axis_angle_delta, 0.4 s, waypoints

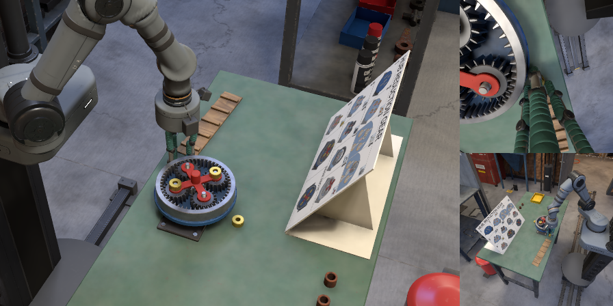R 395 100 20, 0 0 -100, -93 -36 0, 32. Base. Camera 858 -919 1135, -22 68 -70, 94 34 3

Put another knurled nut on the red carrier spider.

position: 0.0 0.0 -0.4; gripper: 2.0
base: 0.0 0.0 0.0
